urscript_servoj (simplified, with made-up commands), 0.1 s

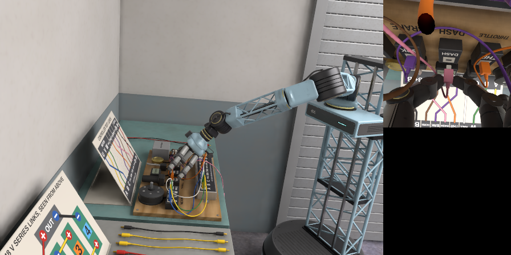R joints -41 78 -60 94 -57 -26 28, 937 -37 918, 64 -25 -73, 34 94 -2, 11, tips 0 -17 175, 30 109 169, 0 18 177, -30 109 169. Torso joints 626. Base. Camera 1511 1387 1612, -39 -86 -32, -92 38 8
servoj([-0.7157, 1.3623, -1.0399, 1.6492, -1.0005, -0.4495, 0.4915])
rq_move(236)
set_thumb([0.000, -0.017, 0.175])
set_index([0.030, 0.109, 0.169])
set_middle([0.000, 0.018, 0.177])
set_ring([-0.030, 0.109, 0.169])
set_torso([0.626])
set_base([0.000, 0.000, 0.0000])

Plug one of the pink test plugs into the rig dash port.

rq_move(255)
set_thumb([0.000, 0.004, 0.165])
set_index([0.030, 0.109, 0.168])
set_middle([0.000, -0.016, 0.160])
set_base([0.000, 0.000, 0.0001])
